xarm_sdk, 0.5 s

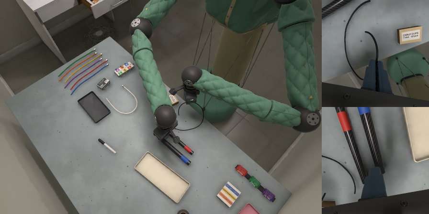R 804 289 88, 0 1 -100, 100 10 0, 0. L 610 230 128, 0 1 -100, -55 -84 0, 3. Camera 1049 592 1072, -29 -39 -87, -77 63 -3
right.set_servo_cartesian([804.0, 289.2, 87.8, 179.9, -0.5, 95.6])
right.set_gripper_position(0)
left.set_servo_cartesian([610.0, 230.5, 128.1, -179.9, 0.3, -33.3])
left.set_gripper_position(21)

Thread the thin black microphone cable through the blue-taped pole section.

right.set_servo_cartesian([804.5, 291.8, 77.1, 180.0, -0.4, 96.1])
right.set_gripper_position(325)
left.set_servo_cartesian([609.8, 230.4, 128.1, -179.8, 0.3, -33.3])
left.set_gripper_position(1)
